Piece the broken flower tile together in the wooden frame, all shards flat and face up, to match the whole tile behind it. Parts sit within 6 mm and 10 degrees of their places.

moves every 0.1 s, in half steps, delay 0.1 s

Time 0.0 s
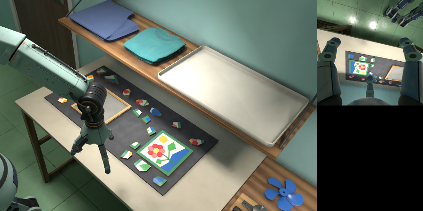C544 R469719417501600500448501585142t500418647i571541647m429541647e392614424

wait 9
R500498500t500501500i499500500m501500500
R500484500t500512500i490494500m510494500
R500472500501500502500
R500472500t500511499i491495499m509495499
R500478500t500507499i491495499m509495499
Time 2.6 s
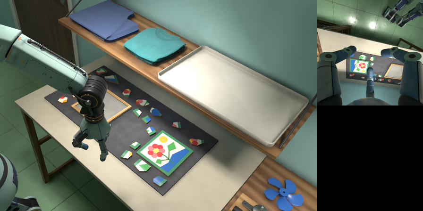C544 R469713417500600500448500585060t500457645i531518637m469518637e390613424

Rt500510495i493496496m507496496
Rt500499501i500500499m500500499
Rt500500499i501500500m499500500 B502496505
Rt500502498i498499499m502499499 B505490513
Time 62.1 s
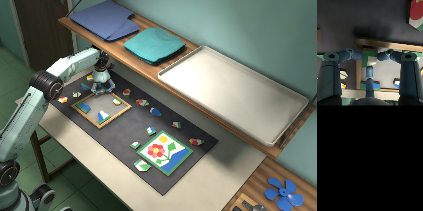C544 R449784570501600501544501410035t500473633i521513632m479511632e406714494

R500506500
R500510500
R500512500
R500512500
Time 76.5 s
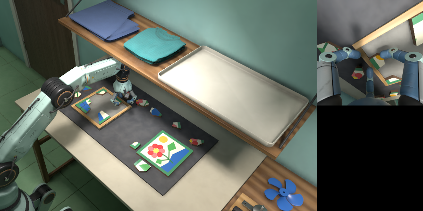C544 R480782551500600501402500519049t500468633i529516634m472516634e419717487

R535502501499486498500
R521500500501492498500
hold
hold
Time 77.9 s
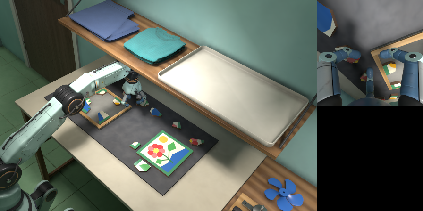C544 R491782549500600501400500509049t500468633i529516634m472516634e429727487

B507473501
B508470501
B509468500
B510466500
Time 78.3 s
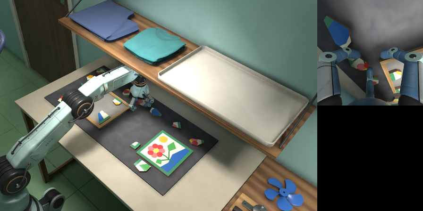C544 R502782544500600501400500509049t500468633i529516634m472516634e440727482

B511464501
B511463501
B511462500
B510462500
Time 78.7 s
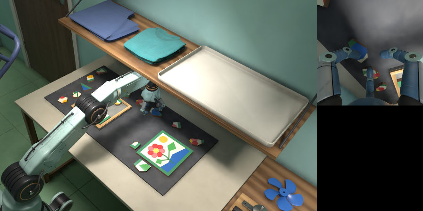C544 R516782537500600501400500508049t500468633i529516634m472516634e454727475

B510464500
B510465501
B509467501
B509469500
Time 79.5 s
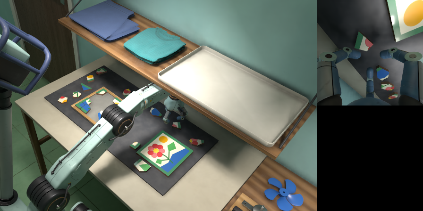C544 R543782524500600501400500508049t500468633i529516634m472516634e481727462

B504487501
B502492501
hold
hold
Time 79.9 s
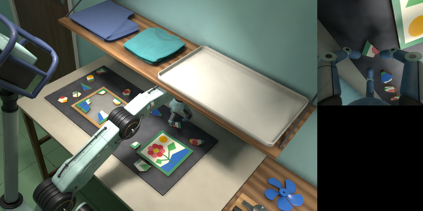C544 R548782522500600501400500508049t500468633i529516634m472516634e487727460

hold
hold
hold
R501508498t500501500i498499499m501500499
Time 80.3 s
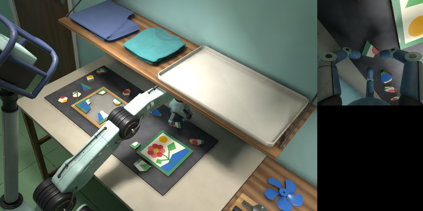C544 R548782522500600501400500508049t500468633i529516634m472516634e487727460

R501516496t500504499i495497498m505497498
R501520496t500502500i498499499m502499499
R501522498t500504498i494497497m506497497
R501524498t500499500i501501500m499501500
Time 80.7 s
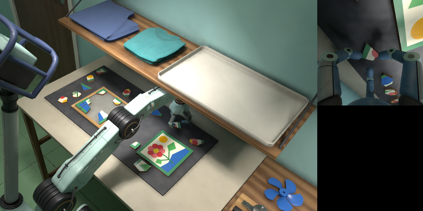C544 R548786521500600501400500508043t500470633i525515632m475514632e486726459

R500522500
R500514500
R500508500
hold
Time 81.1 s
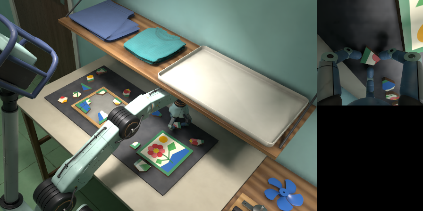C544 R548790521500600501400500508045t500469633i526515632m474515632e486726459

hold
R500500500
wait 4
R498500501
hold
hold
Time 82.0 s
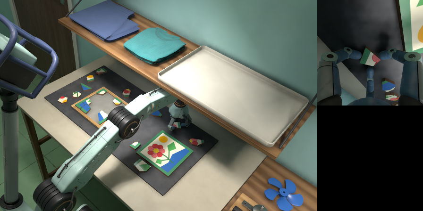C544 R548790521500600501400500508045t500469633i526515632m474515632e486725459

hold
Rt500503499i496497500m504498500
Rt500503499
Rt500505500
Rt500505500i496498500m504498500
Ri496498500m504498500
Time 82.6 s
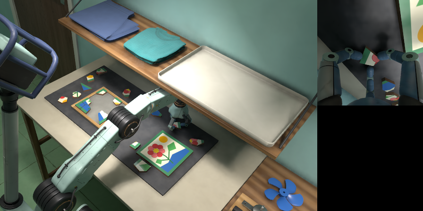C544 R548790521500600501400500508038t500472632i523513632m477513632e486725459

Rt500498500i496498500m504498500
Ri501500500m504498500
Rt500502499i496498498m503498498
Ri495497497m504498497
Rt500505498i493497497m505497497
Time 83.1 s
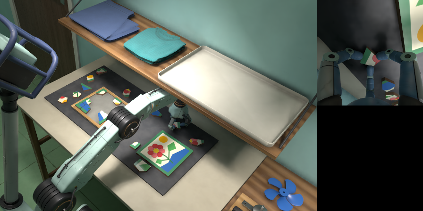C544 R548790521500600501400500508034t500473632i522512633m480511633e486725459

Rt500504499i493496497m506497497
Rt500505498i492496496m507497496
R499498498m508496496
R499496498t500506497i491495495
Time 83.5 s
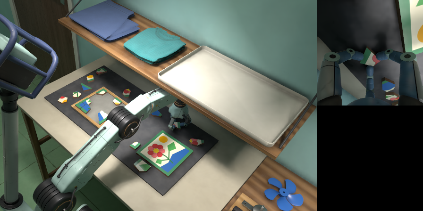C544 R548790521500600501400500508033t500475632i521512633m480511632e486725459

R500492500
R500486500
R498482501
R495478504
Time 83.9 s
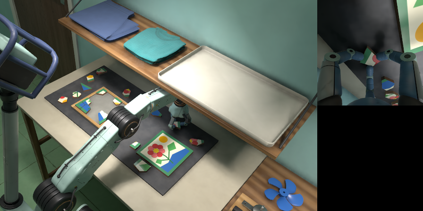C544 R548788521500600501400500508032t500475632i521512633m479511633e486725459

R490482509500498500500
R485492513500496500500
R475498523498492501500
R460500536498488501500
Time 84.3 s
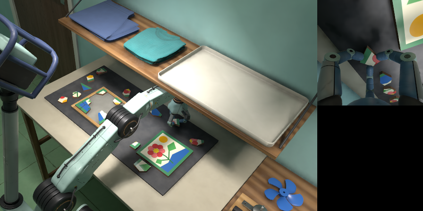C544 R546785522500600501400500507032t500475632i521512633m479511633e485724459

R443502549500484500500m509497495
R427500558502480499500
R418500562500478500500
R410498564500476500500
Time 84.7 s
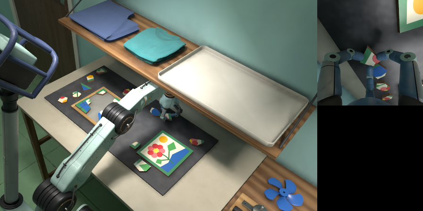C544 R534785532500600501400500495032t500475632i521512633m479511633e480724464

R407498561500476500500
R404492558500476500500
R405488553501476502500
R400486551501476502500
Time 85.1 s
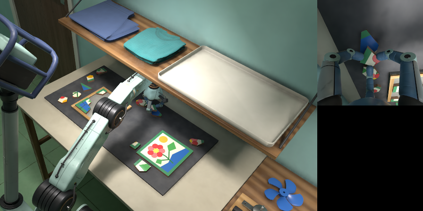C544 R514784546501600500403501477032t500475632i521512633m479511633e471724470

R399490547500476500500
R398496543500476500500t500505498m510498495
R397500539501476502500
R396500535501476502500
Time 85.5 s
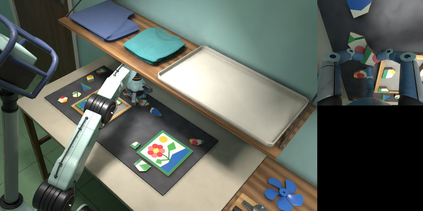C544 R492782556501600500409501459032t500475632i521512633m480511633e461723475

R396498531500476500500
R399500526500478500500
R406500522501480502500
R423500515501484502500
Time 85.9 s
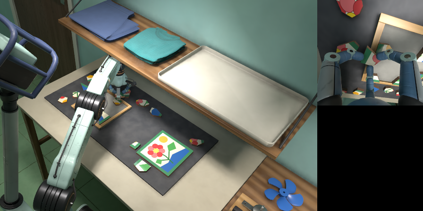C544 R469782563501600500417501444032t500475632i521512633m480511633e451723478

R447500511502488499500
R464500506502492499500
R482498503
hold
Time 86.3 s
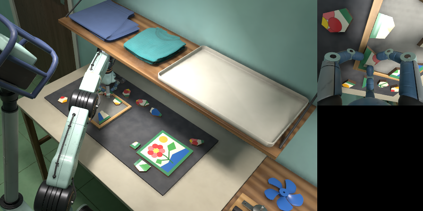C544 R456782566501600501423501436032t500475632i521512633m480511633e445722479

R500500500
hold
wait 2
R500504500498494501500
R500510500498488501500
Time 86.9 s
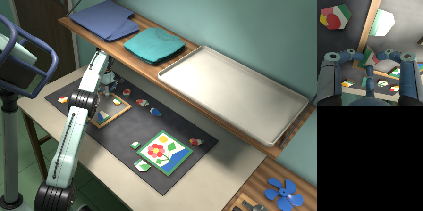C544 R456782566500600501423501436032t500475632i521512633m480511633e445722479

R500514500
R500514500
R500510500i490496495m510499496
R500508500
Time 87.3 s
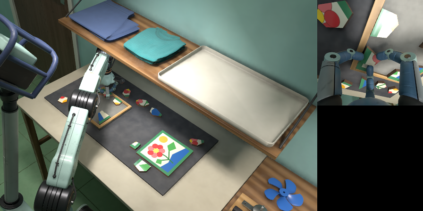C544 R456785566500600500427500432032t500475632i521512633m480511633e445722480

R501504502
R499502504
R499502504
hold
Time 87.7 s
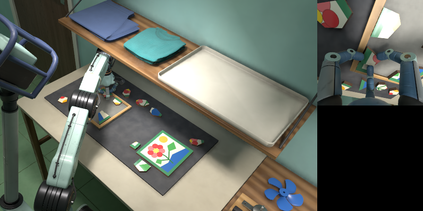C544 R456786567500600500427500432032t500476632i521512633m480512633e445723480

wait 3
R500500500t500502499i495497497m505499498
R498498499t500501500i499500500m501500500
Rt500498500i502501500m498501500
Rt500495500i504502500m496502500
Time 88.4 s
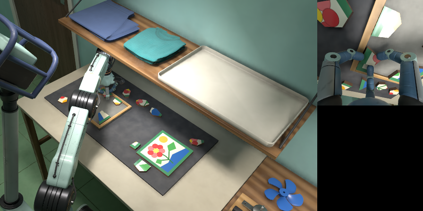C544 R455786567500600500427500432032t500476632i521513633m480512633e445723480

R500496500t500491501i508504500m491505500
R502490499t500493501i506503500m493504500
R504486499
R508486498i501501500
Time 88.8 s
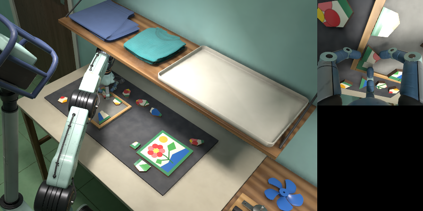C544 R455784567500600501427500432048t500468633i528516633m473516633e444723480

R512492499500506500500
R520496499500514500500
R536500496500524500500
R554500491500534500500
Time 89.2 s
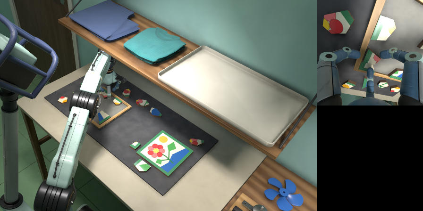C544 R459782566500600501422500438049t500467633i528516633m472517633e446723480

R567502486500540500500
R578500483500546500500
R586500480500552500500
R589500477500554500500
